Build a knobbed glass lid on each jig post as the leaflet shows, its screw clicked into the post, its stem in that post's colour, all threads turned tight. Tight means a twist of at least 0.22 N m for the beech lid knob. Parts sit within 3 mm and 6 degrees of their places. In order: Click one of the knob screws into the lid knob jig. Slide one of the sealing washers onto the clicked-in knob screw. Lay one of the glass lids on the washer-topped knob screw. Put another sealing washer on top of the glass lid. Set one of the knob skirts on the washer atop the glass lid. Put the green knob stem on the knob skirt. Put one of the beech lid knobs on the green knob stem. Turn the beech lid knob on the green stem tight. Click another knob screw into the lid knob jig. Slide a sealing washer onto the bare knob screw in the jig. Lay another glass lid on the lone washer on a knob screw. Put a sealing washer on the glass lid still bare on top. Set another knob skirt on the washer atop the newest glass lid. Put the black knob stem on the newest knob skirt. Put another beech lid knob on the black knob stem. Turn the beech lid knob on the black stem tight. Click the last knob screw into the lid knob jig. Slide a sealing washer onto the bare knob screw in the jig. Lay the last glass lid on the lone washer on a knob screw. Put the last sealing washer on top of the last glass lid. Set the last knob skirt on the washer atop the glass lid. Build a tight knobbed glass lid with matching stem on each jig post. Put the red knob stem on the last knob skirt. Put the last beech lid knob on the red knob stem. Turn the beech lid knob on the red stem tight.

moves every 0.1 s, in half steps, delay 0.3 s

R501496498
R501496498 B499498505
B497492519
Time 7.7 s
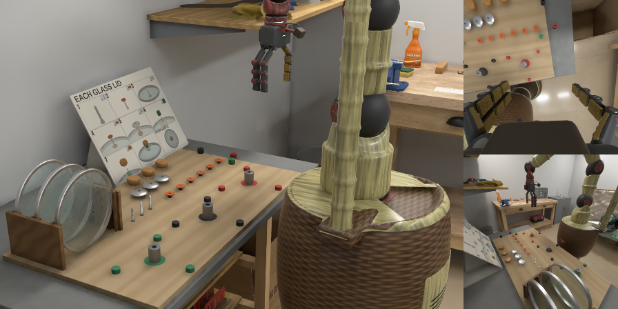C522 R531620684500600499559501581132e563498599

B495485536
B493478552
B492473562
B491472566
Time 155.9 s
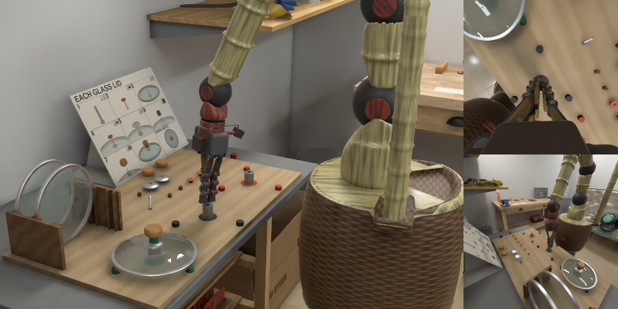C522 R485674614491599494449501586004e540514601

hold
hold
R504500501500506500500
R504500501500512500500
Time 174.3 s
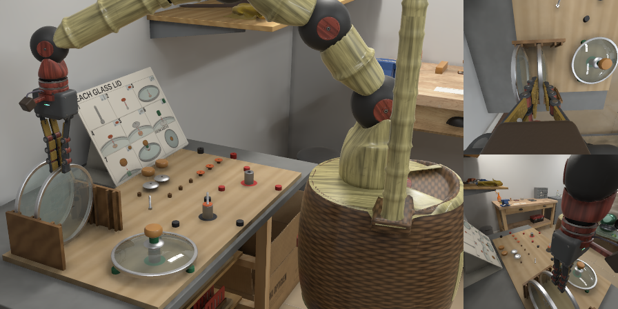C522 R402639580500600500589499454012e502532583

hold
R506494502
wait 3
R504474501
R504452501
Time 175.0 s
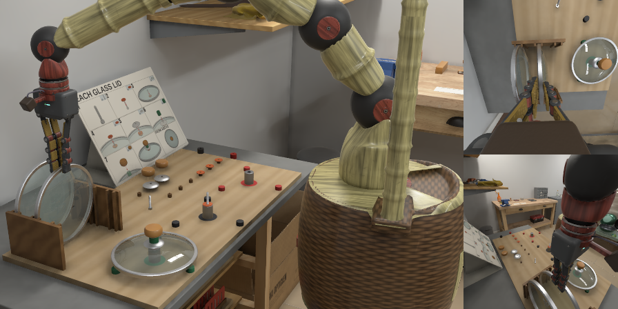C522 R402639580500600499589499454012e502532583

R502420501
R504402501
R511388504500492500500
R522392510503482497500
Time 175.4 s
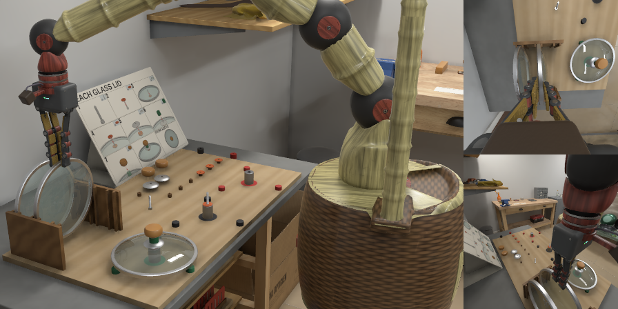C522 R403634580501600500589499454011e503530583

R537412516507470494500
R551436519507460492500
R560460522508452490500
R562472523509448488500
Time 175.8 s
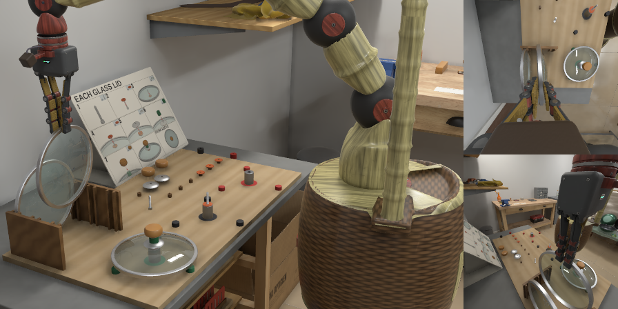C522 R405613581502600501592499462011e508524583

R564484524509448488500
R564492522509448488500
R566500522509446486500
R567502521511446487500
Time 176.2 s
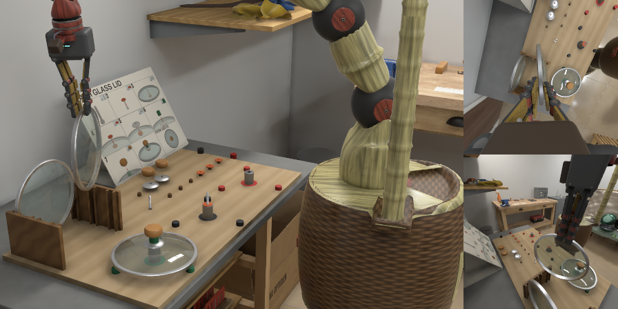C522 R418606586507599510600493500011e518515583

R569508521510448489500
R569510521509448488500
R570512524509448486500
R568514523509448486500
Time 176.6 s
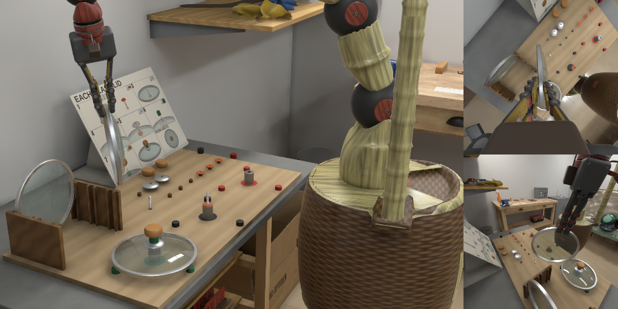C522 R430607590509598519593485533011e525511582

R569518521509450488500
R571520520509450488500
R573522521511448487500
R573522521511448487500
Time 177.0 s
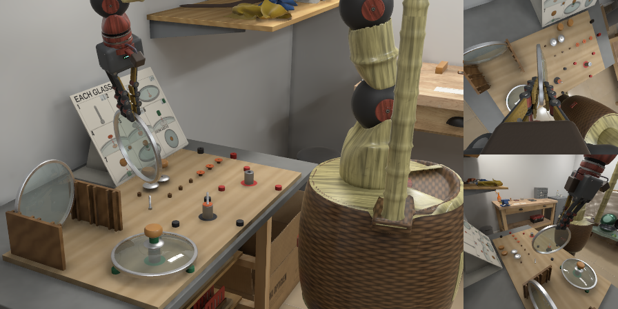C522 R444611595507596529573476564011e536505582

R573524523509450486500
R575528523509450488500
R575532523509448486500
R575532523511448487500
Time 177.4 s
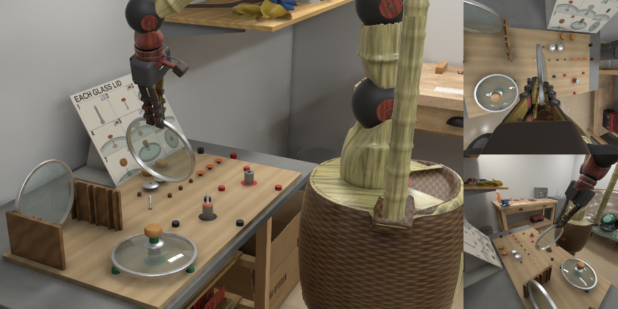C522 R459617599501593537541466584011e548501582

R575534523511450487500
R573536523509454488500
R564536522508458490500
R555534518507466492500
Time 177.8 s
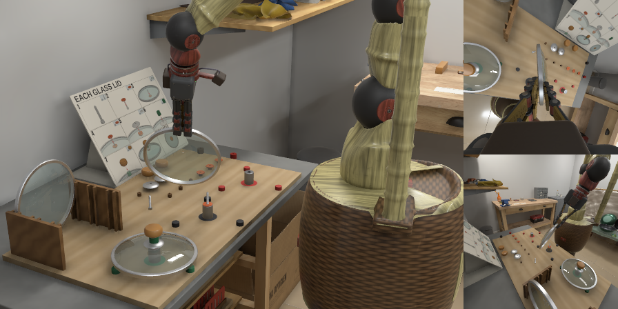C522 R476626605492590543499457590011e563498583

R540530513507476494500
R526528503508486496500
R518532487513492500500
R517538472519498505500
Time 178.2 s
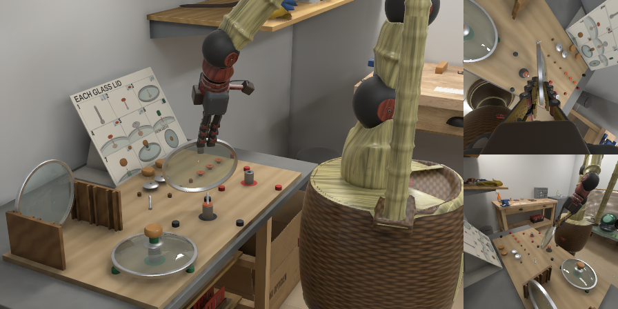C522 R487634608485589544474454585011e570498584

R520552452531500509500e437538457
R524564441537500514500e411552431
R524572441541500515500
R520566446539500515500
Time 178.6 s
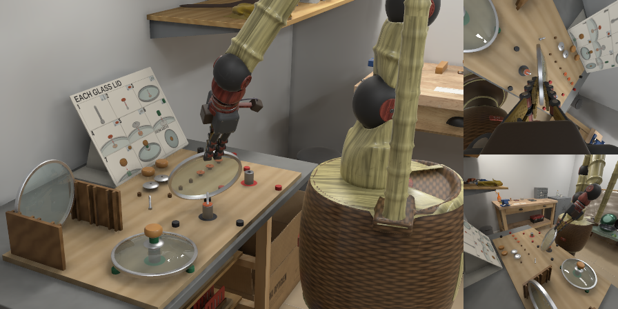C522 R490641605482583553473444578011e567500582

R519554460534500513500
R516542474529498513500
R513538483532500512500
R510540489537500514500
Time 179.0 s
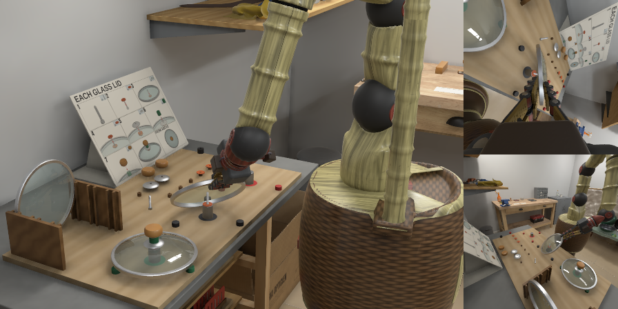C522 R494656592475560576479420557011e547514563

R505546491541500515500
R505546493543498516500
R505540498538500512500
R506532502530498511500
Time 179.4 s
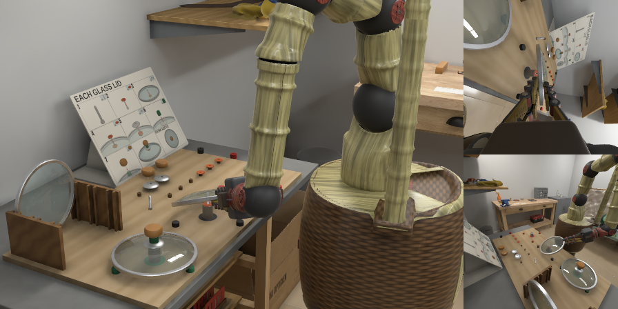C522 R496665589470537588488407535011e535534544

R502520505521498508500
R504512506513498505500
R503504503506500502500
hold
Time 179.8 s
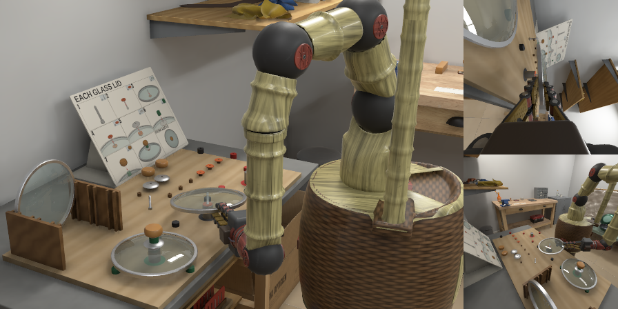C522 R496673588467509594497400509011e525560529

hold
hold
hold
hold
R500498500
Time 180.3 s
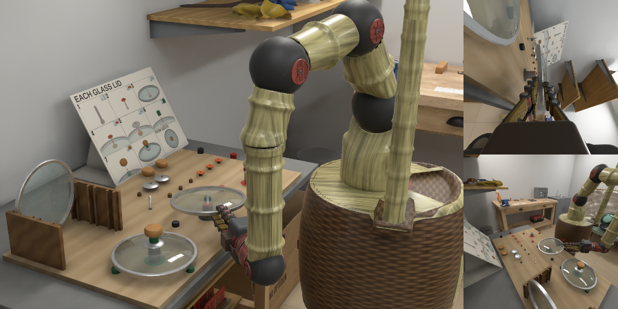C522 R496675588467505594498400505011e524567527

hold
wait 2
R500496504
R500498506
R501498509
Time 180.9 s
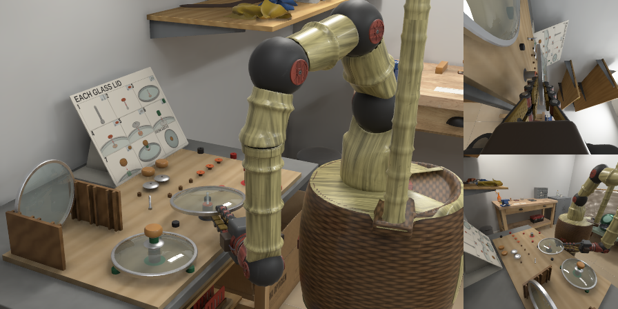C522 R496675588467505594498400505011e523567527

R501498509
R502502507
R501506503
R502504501
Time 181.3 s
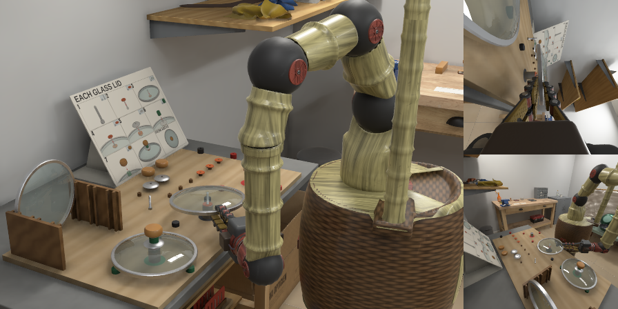C522 R495675589467505594498400505011e523567528

hold
hold
R502506501
R504516501504500501500
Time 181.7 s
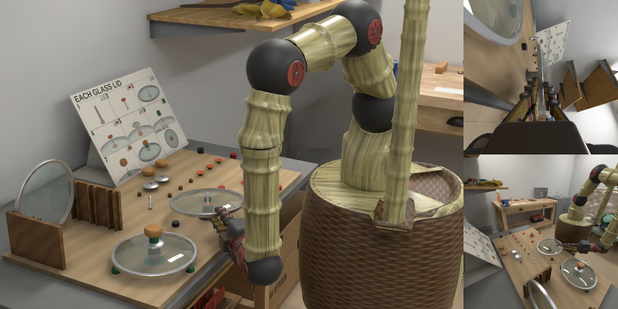C522 R495677590467506594497400506011e522568528

R504522501
R504518501504500501510
R502508501503500503509
hold
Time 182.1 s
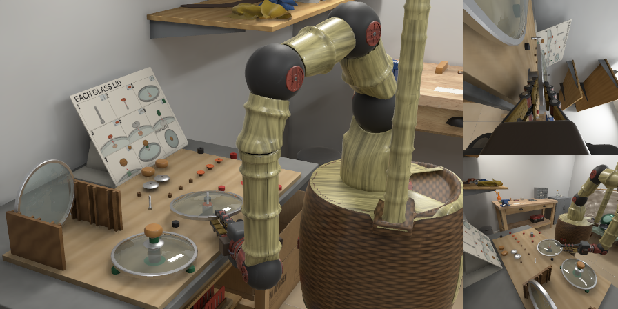C522 R495679590468506594497400505011e522570528

hold
R501496503500500500500
hold
hold
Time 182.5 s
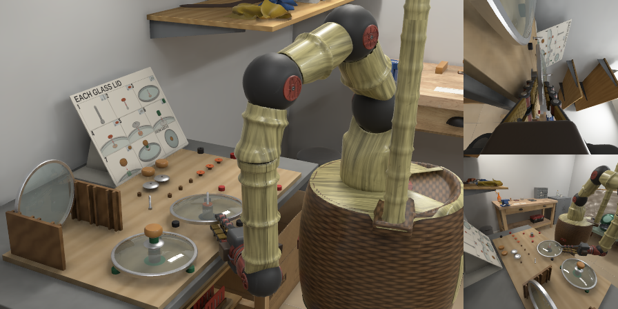C522 R495682590467504594499400504017e521574527

hold
R504502501487500495500
R504506500476500491500
R505504491479500494500
R507500486
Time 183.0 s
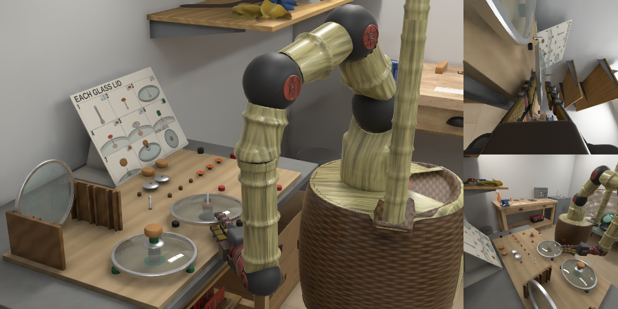C522 R495682590467504594498400504021e521574527

R508498479
R508496479
R508496484
R509496488
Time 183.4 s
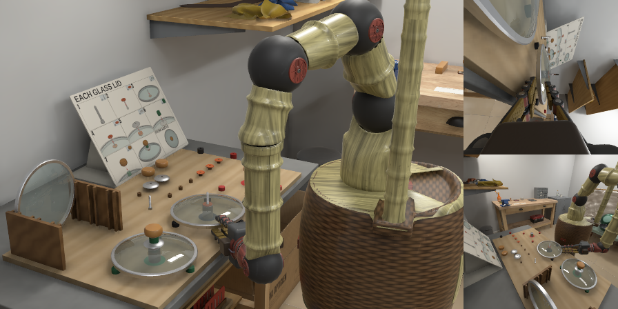C522 R496683588468518593494402517021e523566528

R507498494
hold
hold
hold
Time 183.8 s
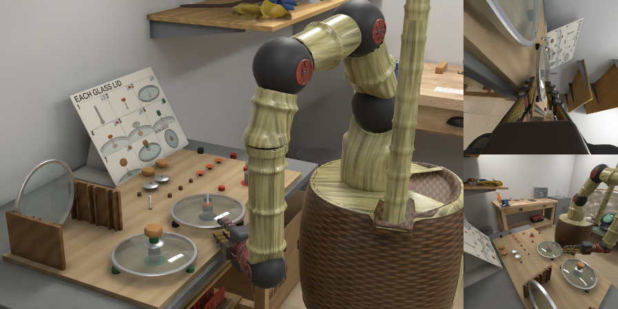C522 R497683584468517593494402516021e525566526

R502478501
R500458504500500500518
R498436516
R496424533
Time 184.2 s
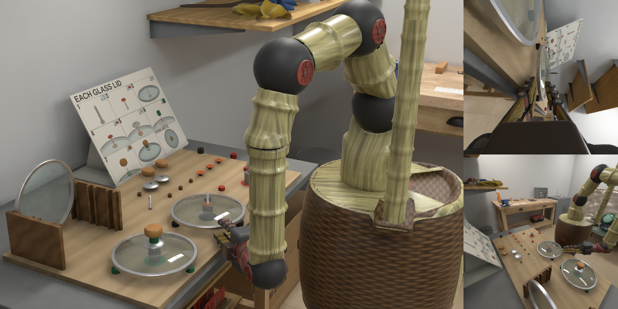C522 R497683584468517593494402516021e526567525

R492422555497502501500
R489432577494504500500
R485450593487508501500
R485464599478512502500
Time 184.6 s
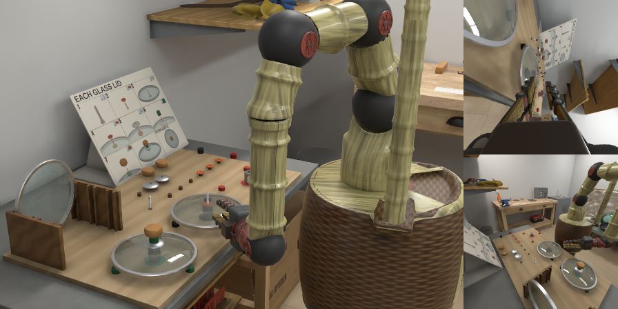C522 R496670588468518593494402517026e528555531

R484476601469516503500
R483484603464518504500
R483494603460520504500
R483500603456520503500
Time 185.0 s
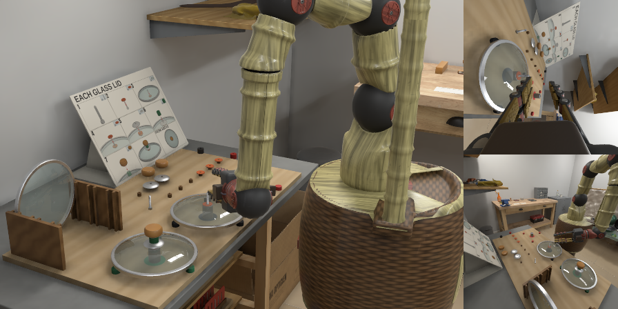C522 R493661608474530592496405530039e527539550

R483504603454520504500
R483508603452522503500
R483512603450524503500
R481516602449524505500
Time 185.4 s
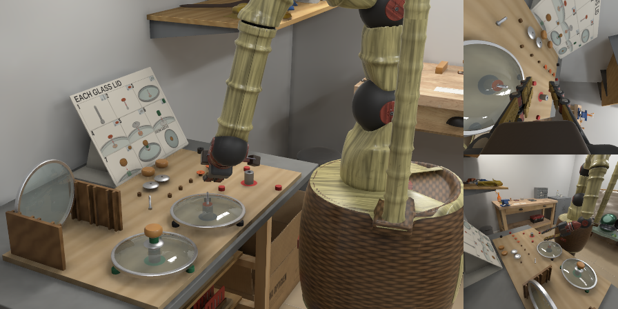C522 R489660629486556582504418557039e533524575

R482520600449524505500
R483520598449524505500
R484520590454522504500
R487520581460520504500
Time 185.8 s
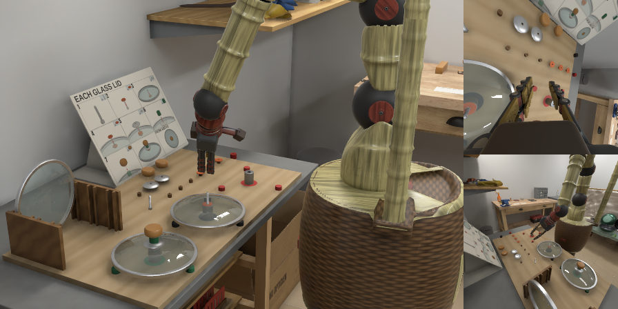C522 R484665653498584554520447583039e536516600

R490524573463518503500
R489526570463518503500
R488530566462518505500
R488532555466514505500
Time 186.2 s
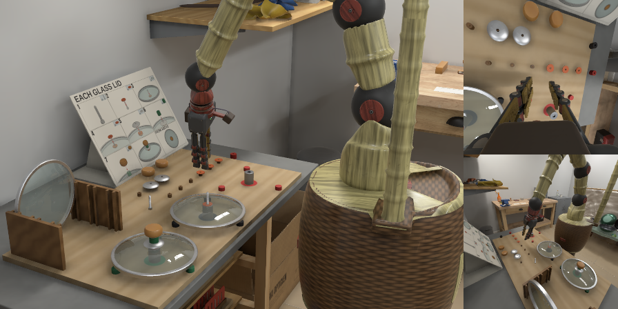C522 R480670670502597525535476590039e531517621

R492532540475510504500
R497526520489506502500
R500518504
R501506496499500502500
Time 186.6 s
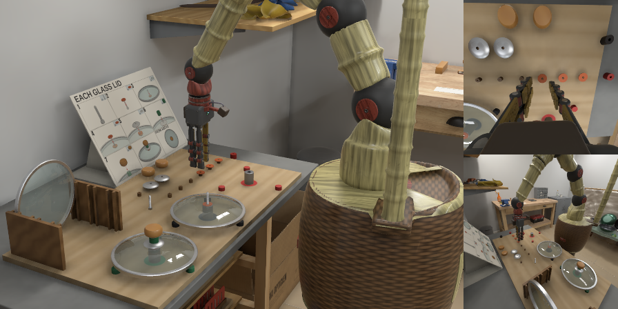C522 R478676682501600503544497590039e528524635

hold
hold
hold
hold
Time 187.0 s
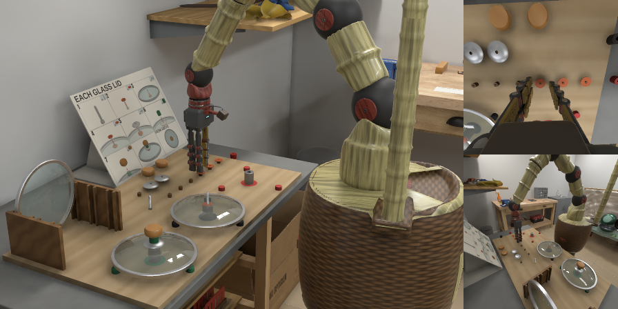C522 R478680683500600499546501589039e527528640

hold
R502496494
hold
R501496496
hold
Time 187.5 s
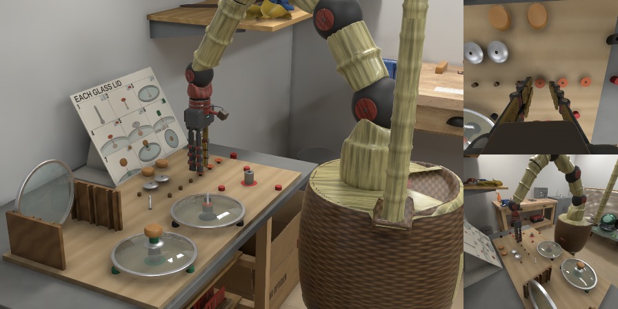C522 R478680684500600499546501589039e527528640

hold
R501506498
R501516498
R501518496
R501512498
